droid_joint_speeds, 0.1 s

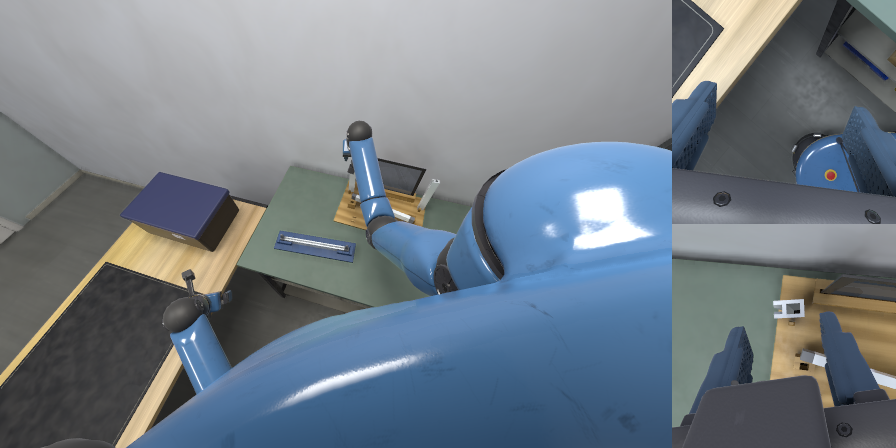R joints 15 30 81 -6 -83 12, 680 -401 1060, 43 -22 -88, -46 -89 0, 52. L joints 8 -18 123 0 -80 158, 409 260 963, 41 6 -91, -21 -96 -16, 94. Torso joints 811. Base. Head -26 60. Camera 91 -30 1720, 45 -22 -87, -44 -90 0

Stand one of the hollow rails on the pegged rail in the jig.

[0.02, 0.11, -0.16, -0.08, 0.06, 0.14, 0.44, 0.00, 0.00, 0.00, 0.00, 0.00, 0.00, 0.00, 0.000, 0.000, 0.000, 0.00, 0.00, 0.00]
